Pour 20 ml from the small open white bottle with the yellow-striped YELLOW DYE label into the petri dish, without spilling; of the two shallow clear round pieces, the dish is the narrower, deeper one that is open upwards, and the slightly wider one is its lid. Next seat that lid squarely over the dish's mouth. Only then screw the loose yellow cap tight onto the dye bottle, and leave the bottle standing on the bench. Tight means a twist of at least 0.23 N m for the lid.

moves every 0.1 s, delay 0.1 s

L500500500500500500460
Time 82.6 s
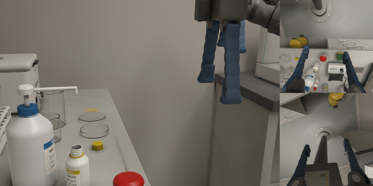C516 R564528474500600500493500600124e560483555 L532535384500600500508500400124e583487320

L499501500501499500460
L498502500503498500460
L495505501506495500460
L493507501508493499464
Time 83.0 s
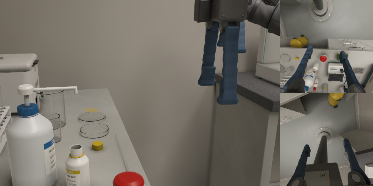C516 R564528474500600500493500600124e560483555 L532536384500600502509502400087e583488320

L489510502512490499500
L487513502515488499500
L483516502519485499500
L481518502522482499500
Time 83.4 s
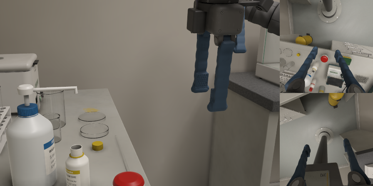C516 R564528474500600500493500600124e560483555 L528539385500599517521516404065e585494317

L478520503525480498500
L477520503526479498500
L475521503527478498500
L475520503527478499500
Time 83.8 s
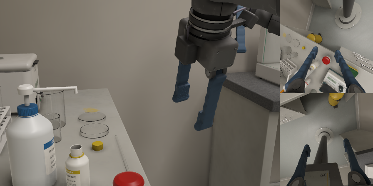C516 R564528474500600500493500600124e560483555 L520546386495590544544542420065e590505312

L475520502528478499500
L475520502528478499500
L475520502527477499500
L475519503526477499500
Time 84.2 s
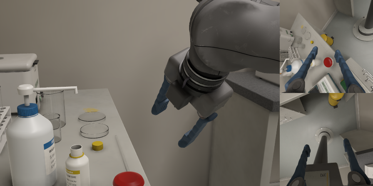C516 R564528474500600500493500600124e560483555 L511553387482571568562562452065e597516307

L476517504526477499500
L478515505525476500500
L480513508523474500500
L482510510521473499500
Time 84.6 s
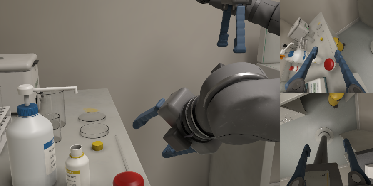C516 R564528474500600500493500600124e560483555 L503559388462549579571570492065e604523305

L485508511519474499500
L488506511516476499500
L491504510513477499500e501491499
L493501511510482500500e493480500
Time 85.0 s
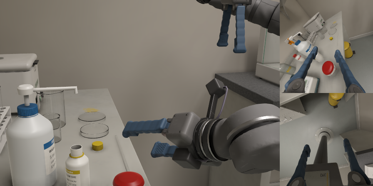C516 R564528474500600500493500600124e560483555 L498562392439533572569566529065e609527304

L496498509507487500500e488471501
L498498506505491500500e487470502
L498499504504493500500e487472503
L498501502503493499500e488476504
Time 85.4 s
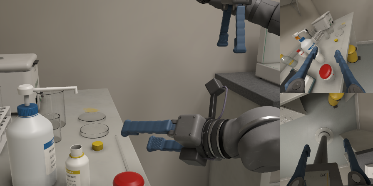C516 R564528474500600500493500600124e560483555 L496562395428527564563563545065e606519304

L498501502503493499500e488481504
L498502502503493499500e489485504
L498502502503493500500
L498501503503493500500
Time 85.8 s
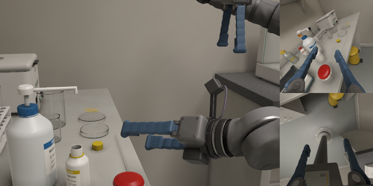C516 R564528474500600500493500600124e560483555 L496562396423525559560560553065e602512305

L496500506505489499500
L494500511509481498500e477507511
L492502514513474498500e466517517
L492504515514470497500e457523524
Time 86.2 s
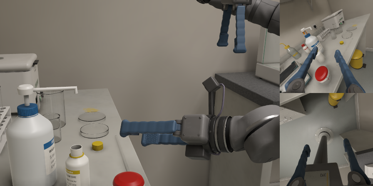C516 R564528474500600500493500600124e560483555 L494562398415521547551555567065e597510308

L492504515515469497500
L492503516515468498500
L492503515515468498500
L492503515515468498500
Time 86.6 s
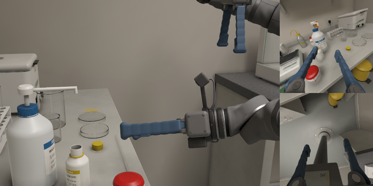C516 R564528474500600500493500600124e560483555 L491563404403518517523539589065e581518317

L491505512515468498500
L490508508515468498500
L486511503515468498500e473551556
L483514498515469498500e481548555
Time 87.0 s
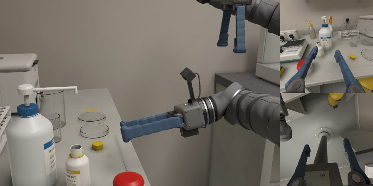C516 R564528474500600500493500600124e560483555 L487565407404522483488522597065e566534335

L482516494514471499500e488543550
L483518491512474499500e493537543
L484517489510478499500
L485516488509482499500
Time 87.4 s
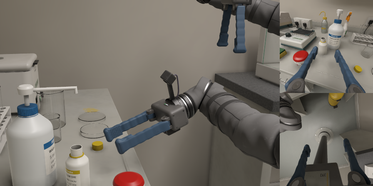C516 R564528474500600500493500600124e560483555 L481571406415529456456507590065e560549352

L487514489507486499500
L490511491505490500500
L494507494503494500500
L497503497501497500500
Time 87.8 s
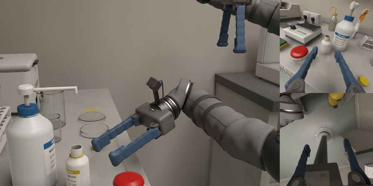C516 R564528474500600500493500600124e560483555 L477576402424534445442500581065e560555361

hold
hold
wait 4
L497501498
L494504495
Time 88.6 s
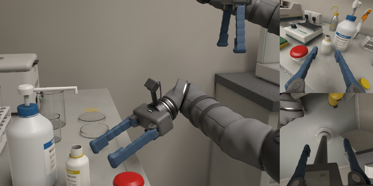C516 R564528474500600500493500600124e560483555 L476576401425534444440500580065e559556362

L489507491
L485510488
L481511485
L480513485501500500500
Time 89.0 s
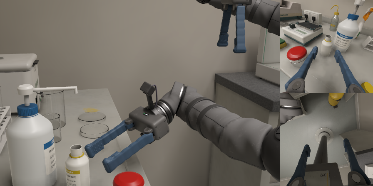C516 R564528474500600500493500600124e560483555 L473578399425534444440500580065e559554360

L480511485
L482510486
L484508488
L487507490
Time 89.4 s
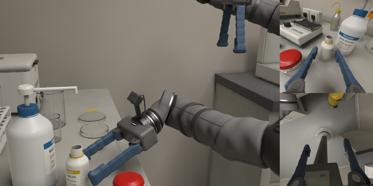C516 R564528474500600500493500600124e560483555 L466582394425534444440500580065e558551359

L490505493
L493503495
hold
L499501499
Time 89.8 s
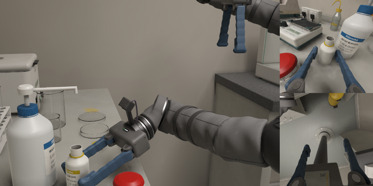C516 R564528474500600500493500600124e560483555 L462584391425534444440500580065e557549359

hold
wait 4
L500500500500500500471
hold
hold
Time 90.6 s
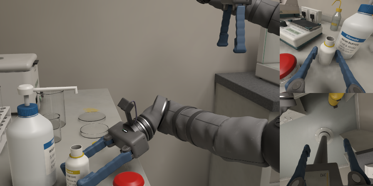C516 R564528474500600500493500600124e560483555 L462584390425534444440500580065e557549359

hold
hold
hold
L500499500
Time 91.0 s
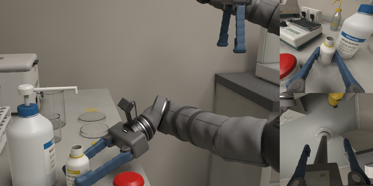C516 R564528474500600500493500600124e560483555 L462584390425534444440500580043e557549359

L501497501
L502494504501501500500
L503491509502502500490e498494498
L504488516504504499500
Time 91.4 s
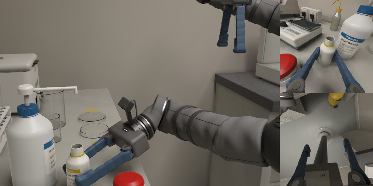C516 R564528474500600500493500600124e560483555 L462583391424534444440499580043e557549358

L505486523506506499500
L506485531509508499500
L506484538511510499500
L506484545513512499500
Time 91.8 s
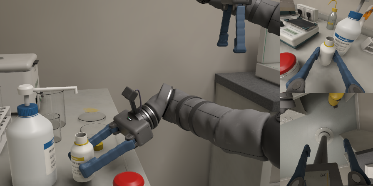C516 R564528474500600500493500600124e560483555 L464579398421539452446494584043e557547357

L506484549515514499500
L506485552516515499500e497490499
L507486554517515498500e496490499
L507488554517515498500e497491501
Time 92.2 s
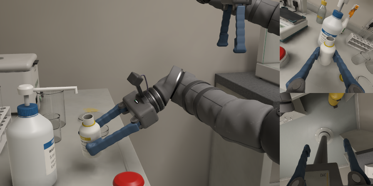C516 R564528474500600500493500600124e560483555 L466574414416546472459480589043e556544357

L506490554517515498500
L505492554517515499500
L504494555516516499500
L504496555516516499500
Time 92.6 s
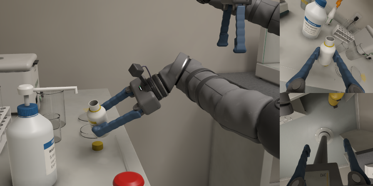C516 R564528474500600500493500600124e560483555 L468570434414551497474463589043e555542358

L503498554516516499500
L503502553517515498500
L502505553517515499500
L501509553517515499500
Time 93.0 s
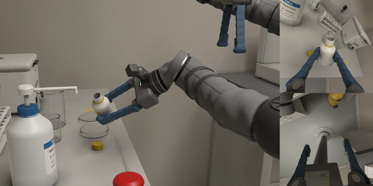C516 R564528474500600500493500600124e560483555 L469569453417551523490446583043e554543361

L500513552516515499500
L499516549515514499500
L498518545514513499500
L498519538512511499500
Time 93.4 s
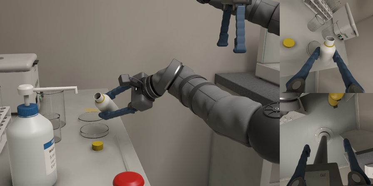C516 R564528474500600500493500600124e560483555 L469573471424546546502431572043e554547366

L497517531510509499500
L498515524507507499500
L498511517505505500500
L499507511503503500500
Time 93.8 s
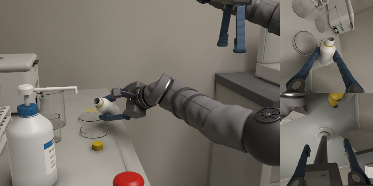C516 R564528474500600500493500600124e560483555 L469579484431540560509422562043e554551371

hold
hold
hold
hold
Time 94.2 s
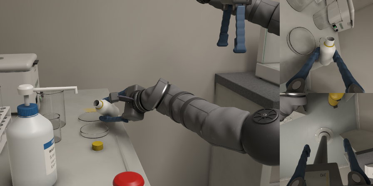C516 R564528474500600500493500600124e560483555 L468580486432538563511420559043e554552373

hold
hold
hold
L500501500503499498500
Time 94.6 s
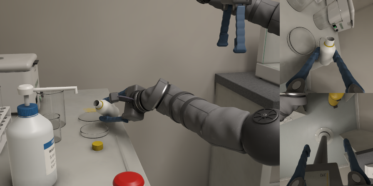C516 R564528474500600500493500600124e560483555 L468580486432538563511420560043e554552373

L500503501505498496500
L500505502508496493500
L500505503510495491500
L499505504511494490500
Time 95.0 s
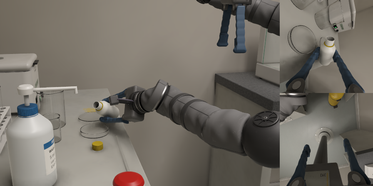C516 R564528474500600500493500600124e560483555 L468581487433538564506417556043e555554373

L499505504511494490500
L499504504512493490500
L498503502512493489500
L498502501511494490500
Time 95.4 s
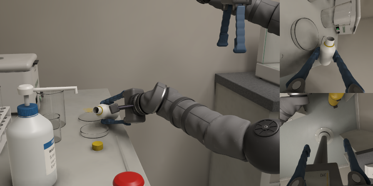C516 R564528474500600500493500600124e560483555 L468583488433537564492410544043e557558376

L498501502509495491500
L499501502508496493500
L498500501507496494500
L498500500506497495500
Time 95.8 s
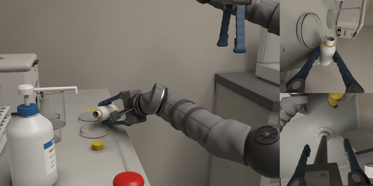C516 R564528474500600500493500600124e560483555 L467584489433537564479408532043e558562378

L498500501505497495500
L499500501504498496500
L499500501503498497500
L500500500502498497500
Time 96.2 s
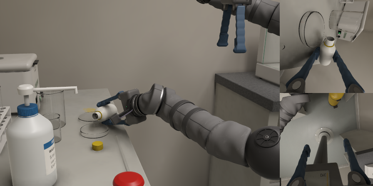C516 R564528474500600500493500600124e560483555 L467584489433537564472407525043e559563379

L500500500502499498500
hold
hold
hold
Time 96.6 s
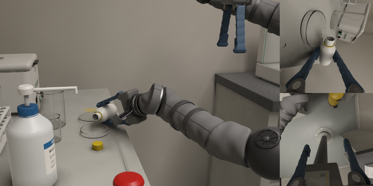C516 R564528474500600500493500600124e560483555 L467584489433537564469407522043e559563379

hold
hold
hold
hold
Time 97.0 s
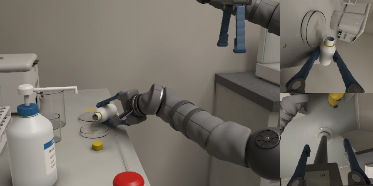C516 R564528474500600500493500600124e560483555 L467584489433537564469407522043e559563379

hold
hold
hold
L499499500501499499500
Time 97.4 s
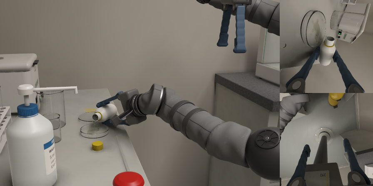C516 R564528474500600500493500600124e560483555 L467584489433537564469407522043e559563379

hold
L499500500502499498500
L499500500502499498500
L499500501503498497500
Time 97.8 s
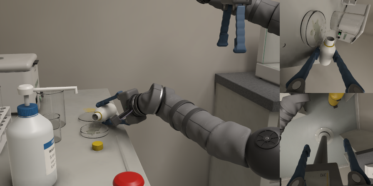C516 R564528474500600500493500600124e560483555 L466584489433537564468407520043e559564380

L499499501503498497500
L499499501503498497500
L499500500503498497500
L499500500503498497500
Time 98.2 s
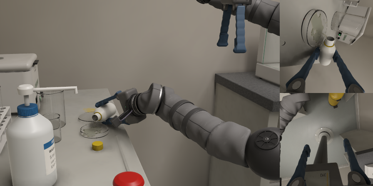C516 R564528474500600500493500600124e560483555 L466583489432537564465408516043e560564381

hold
L499499500501499499500
L500500500
hold
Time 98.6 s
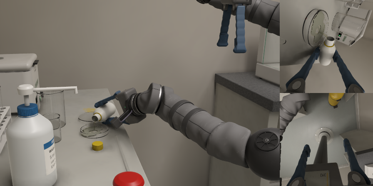C516 R564528474500600500493500600124e560483555 L466583489432537563462409513043e560565381

hold
hold
hold
hold
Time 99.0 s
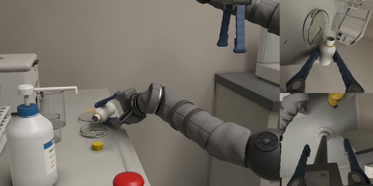C516 R564528474500600500493500600124e560483555 L466583489432537563462409513043e560565381

hold
hold
hold
hold
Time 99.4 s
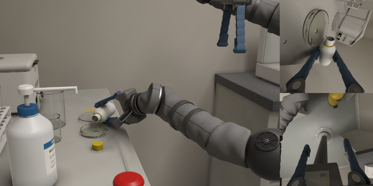C516 R564528474500600500493500600124e560483555 L466583489432537563462409513043e560565381

hold
hold
hold
hold
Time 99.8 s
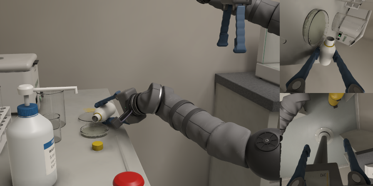C516 R564528474500600500493500600124e560483555 L466583489432537563462409513043e560565381

hold
hold
L500500500499501501500
L501500500496502503500
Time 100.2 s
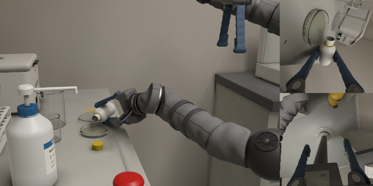C516 R564528474500600500493500600124e560483555 L466583489432537563462409513043e560565381

L502500499493504506500
L503500499491505508500
L503500499490506509500
L503500499490506510500
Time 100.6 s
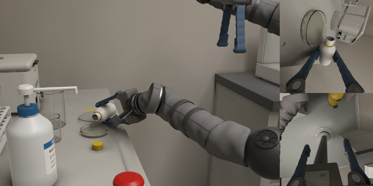C516 R564528474500600500493500600124e560483555 L466583489432538563468408521043e559563380

L503500499490506510500
L503500499491505508500
L502499499493504506500
hold
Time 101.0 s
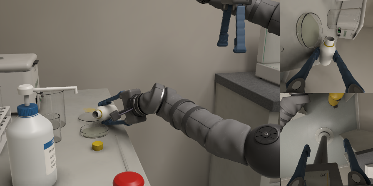C516 R564528474500600500493500600124e560483555 L467584489432537563480408533043e558561378

hold
hold
hold
hold
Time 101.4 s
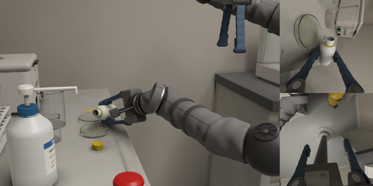C516 R564528474500600500493500600124e560483555 L468583488433538563484409537043e558560377

L500500500500500501500
hold
hold
hold
